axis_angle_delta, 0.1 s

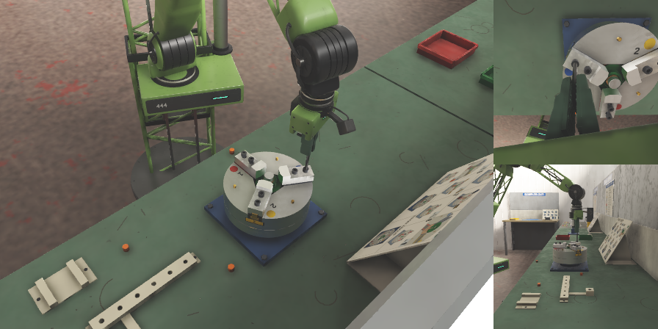R 782 206 186, 0 0 -100, 66 -75 0, 5. Base. Camera 1393 -103 838, -67 19 -72, 25 97 2

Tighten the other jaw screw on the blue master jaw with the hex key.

position: -0.1 0.1 0.0; rotation: 0.00 0.00 -1.00 21.0; gripper: 0.0
base: 0.0 0.0 0.0
